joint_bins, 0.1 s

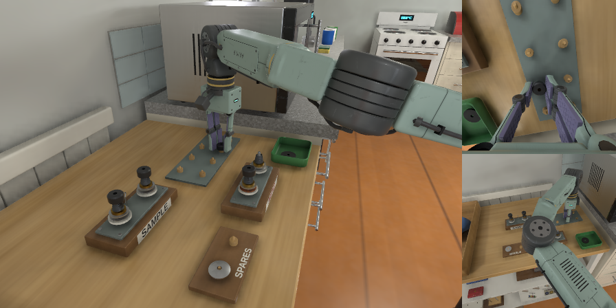R joints -28 106 92 76 74 92 -119, 815 -110 31, 0 0 -100, 95 -32 0, 24. Torso joints 599. Camera 620 544 369, 22 -85 -48, -97 -26 1

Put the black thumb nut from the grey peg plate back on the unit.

128 129 126 127 127 130 128 38 128
